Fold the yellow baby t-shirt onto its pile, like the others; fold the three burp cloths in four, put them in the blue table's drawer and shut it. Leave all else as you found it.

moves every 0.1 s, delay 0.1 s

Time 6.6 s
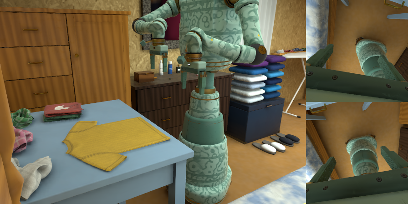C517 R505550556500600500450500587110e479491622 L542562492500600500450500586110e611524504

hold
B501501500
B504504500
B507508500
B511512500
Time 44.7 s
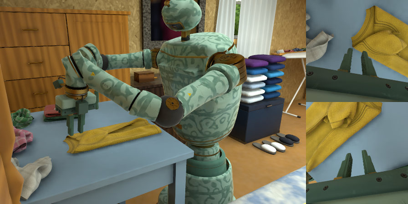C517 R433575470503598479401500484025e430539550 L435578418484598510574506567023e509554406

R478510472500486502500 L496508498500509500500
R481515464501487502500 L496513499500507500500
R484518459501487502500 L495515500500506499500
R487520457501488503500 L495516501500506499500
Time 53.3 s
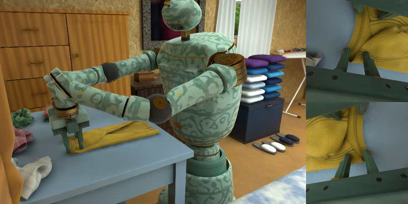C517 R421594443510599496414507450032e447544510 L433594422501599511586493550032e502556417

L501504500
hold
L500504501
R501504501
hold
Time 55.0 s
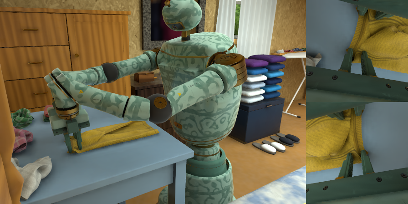C517 R421594443509599496414506450020e447544510 L433594422501599511586494550021e502556417

hold
R500504500500500499496 L500503500500500500497
hold
R500504500501500500495 L500504500500500500495
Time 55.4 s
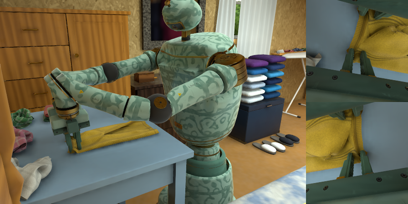C517 R421594443510599496414507450017e447544510 L433594422501599511586494550017e502556417

hold
R500504500500501500496 L500504500500500500497
hold
R499504500500500500497 L500504499500500500497
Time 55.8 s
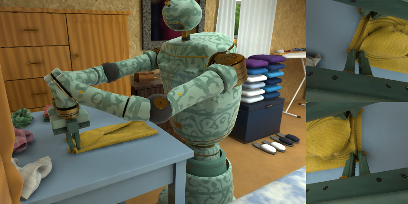C517 R421594443510599496413507451010e447544510 L433594422501599511586494550010e502556417

hold
L500504499
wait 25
R500505500
hold
R499504500
hold
hold
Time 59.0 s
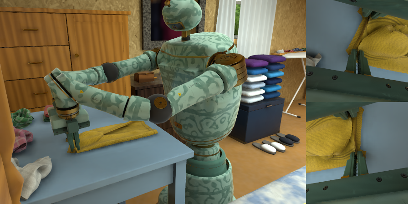C517 R421594443510599496414507450005e447544510 L433594422501599511586494550006e502556417

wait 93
R500499501 L501499500
R502493502 L503493500
R504485503499500501500 L505485502
R508478505498500501495 L508478504
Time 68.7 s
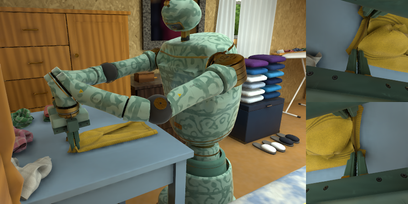C517 R422593443510599496414507450004e447544511 L433593422501599511586494550005e502556416

R510476507499500501500 L511476506499500501495
R512479508499500501500 L512479507e508488482
R515481508499500502500 L515481508499500501500e510485478
R517481511 L518482510499500501500e512484477
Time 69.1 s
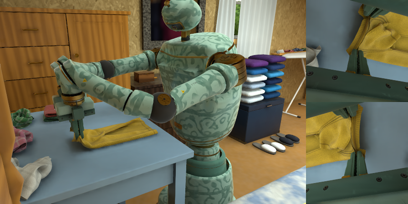C517 R427583447507600494413503450003e441542518 L438583425499600509586496550003e506551409

R520482512500500501500 L521483512500500501500
R521485513499500501500 L522485512500500501500
R521489513499500501500 L522489512500500501500
R521493513500500501500 L522492512500500501500
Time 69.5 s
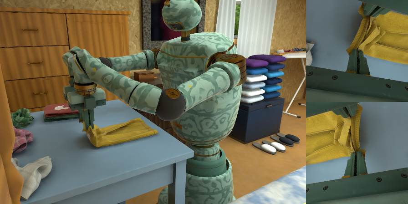C517 R435577451505600492413500450003e437539526 L447577430496600508587499550003e511547401

R522496513500500501500 L523496513499500501500
R523498513500500501500 L523499513
R523498513499500501500 L523499513499500500500
R523498513 L523499513499500500500
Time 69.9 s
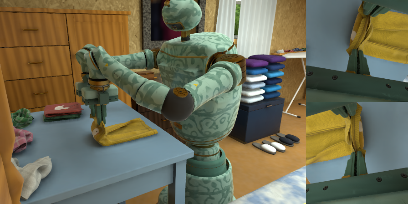C517 R444576457503600491413498451003e435538531 L456576435495600506587502550003e516546396

R523499514500499501500 L523499513499500501500e508499493
R523499514500500501500 L523499513499500501500e507500494
R523499514499500502500 L524499513499500501500e507498494
R523500513 L524499513e506496494
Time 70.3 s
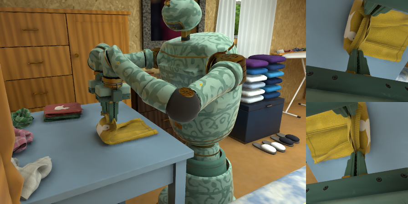C517 R454575462501600490413495450003e433537535 L465575441493600504587504550003e519546393

R523501513499500502500 L523500513499500501500e505497495
R522503513499500502500 L522503512498499502500e505499496
R521505513499500502500 L521506512498500502500
R521508513499500502500 L522509513499500502500
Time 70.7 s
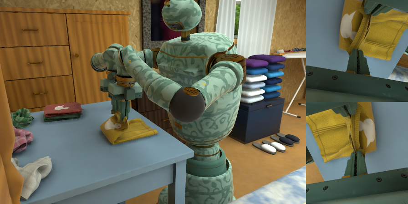C517 R462576467498599488413492450003e433536537 L473576445490599502586507550003e521545391

R520511512499500502500e500507501 L521511512499500502500
R520512511499499503500e500509500 L520512511498500502500
R519514511499499503500 L519513511498500502500
R518514510499500502500 L519514511499500502500
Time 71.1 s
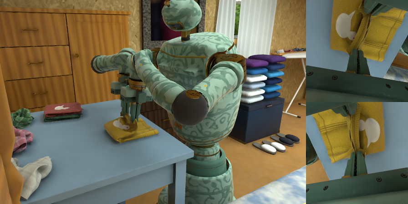C517 R471582472494599486414488450003e433539537 L483582451486599500586512550003e523548391

R516514509499500501500 L516515509499500502500
R514514508499500501500 L513514507499500502500
R510512506499500501500 L510512506
R507509504 L508509504e502510502
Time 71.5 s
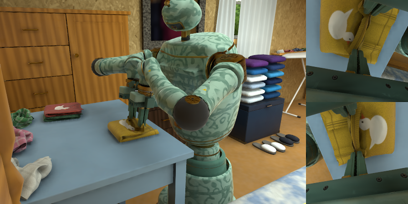C517 R477588475492599485414485451003e433542537 L488587454484599499585515550003e524551391

R504504502500500501500
R502501501 L502501501
hold
hold
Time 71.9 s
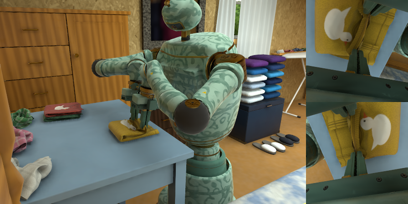C517 R478589476491598485414485451003e434542536 L489589455484599499585515550003e524553391

hold
hold
R500500501 L500500500
hold
L500501500
R500500500
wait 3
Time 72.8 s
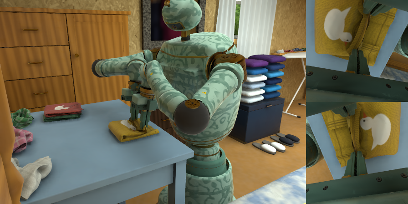C517 R477589476491598485414485451003e434543536 L489589455484599499585515550003e524553391

R503502503 L504502500499500501500
R505505504500500500513 L507505501499500501513
R506505505500500499500 L508505503500500499500
R508503505501500498500 L508504504502500497500
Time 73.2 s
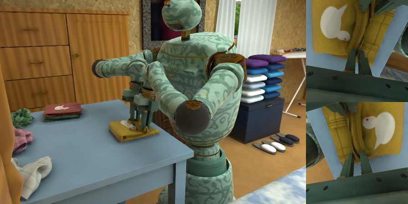C517 R479590477491598485414485451016e434543537 L491590455483599498585516550016e524554391

R512502508503500496500 L512502507503500496500
R517501510504500494500 L517501509503500495500
R519500510504500493500e501504498 L519500511503500494500
R517500510503500494500 L517500510503500493500
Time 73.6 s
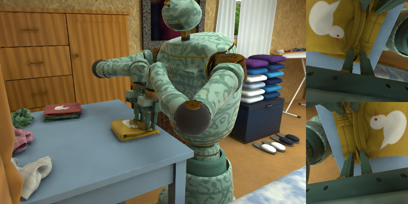C517 R485591481499599489413494450016e434544536 L497591459490599502586507550016e524554391

R512498507503500495500 L512498506503500494500
R506495504503500496503 L506495503503500495503
R501488502502500496500 L503489500502500497500e500495498
R498483502501500497503 L501483498502500498500
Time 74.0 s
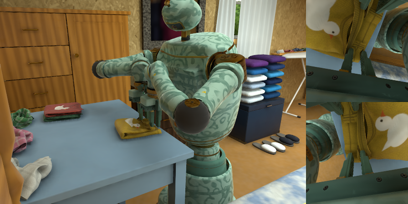C517 R488589483505600493413501450019e434543536 L500589460497600506586499550019e524552391

R497482502 L500482497
R497485501501500500500 L498484497500500499500
R494487499 L496487496
R491489496500500501500 L494489494
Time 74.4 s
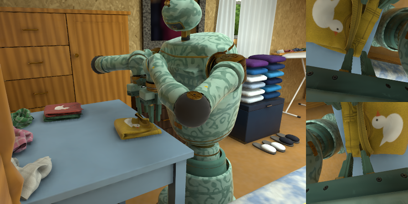C517 R487583483506600494413503450020e433538537 L500583459498600507587498550019e524548390

R489490495500500501500 L491490493499500501500
R487491494500500502500 L488491492
R486493493e500498501 L487493492499500501500
R486495493500500501500 L488494492500500501500
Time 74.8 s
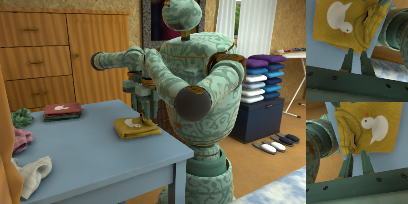C517 R481579480505600494413501450020e432535538 L495579456498600506587499550019e524543389

R489496494500500501500 L490496493500500501500
R492497495 L492498495
R496499497500500501500 L496499498499500501500e499503501
hold
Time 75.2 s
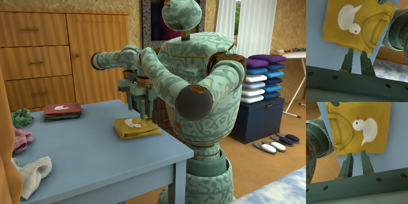C517 R477578478504600494413500450020e432534538 L491578453497600506587500550019e524543389

hold
hold
R495499493501501500503 L502496492500497500500
R488499484501502499511 L504492483500494500503
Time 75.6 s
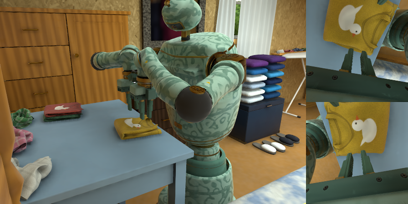C517 R476578477504600494413500451024e433534538 L492577452496600505586500551019e525543388

R482500474502503498500 L506489473500491499500
R478501469503504498507e505504482 L507487468499489498500
R479502471503505498500e507504479 L506486467499487498500
R483502476503505498500 L505487470499486499503
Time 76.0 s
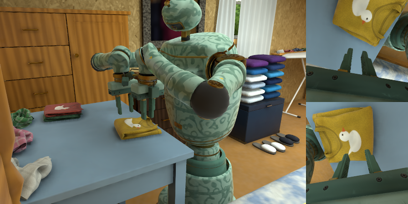C517 R468579466507600498411505456038e435535531 L494573440497600504577499564022e536538381

R490502484502504499500 L505489474499486499500
R495503489502503500500 L505491477499486499500
R498505493502502500500 L503492479498485499500
R498507494 L503492480498485499503
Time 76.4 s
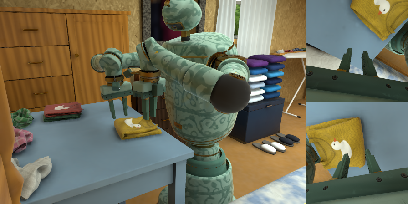C517 R465580460508600502409508460038e437535526 L496569430498600503562499578025e545533378

R499509495501501500500 L503493482499485499500e514494496
R500510496501501500500 L503493484499485499500e511495497
R500510498502501500500 L502495487499486499500
R500510499 L501496490499488499500
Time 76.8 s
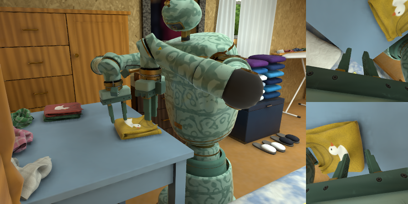C517 R464584458508600504408509461038e438538524 L497566423499600501544500590028e550530377

R500508499501501500500 L501497494499490499500
R501506500 L501498497499493499503
L501499499500496500500
R500501501
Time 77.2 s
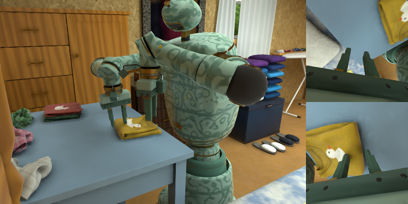C517 R464587458508600505408510462038e438539523 L497565421500600500534500594031e551528376

hold
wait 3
R501500500
R501501500
R501502500
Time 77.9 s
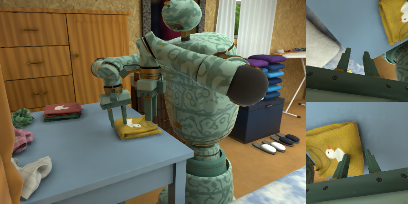C517 R464587458508600505408510462038e438540524 L497565421500600500534500594031e551529376

R501503501
R501503501
R500503501
R500503500
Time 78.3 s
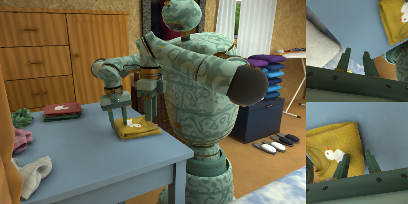C517 R464589458508600505408510462038e438541524 L497565421500600500534500594031e551529376

R501503500
R501503500
R501502501
R501502501
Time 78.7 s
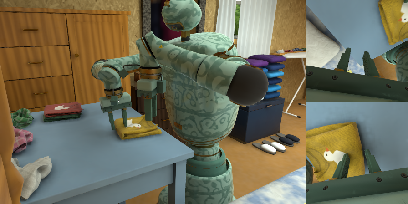C517 R464590458508600505408510462038e438542524 L497565421500600500534500594031e551529376

R501503501
R501503500
R501503500
R501502500500500500503
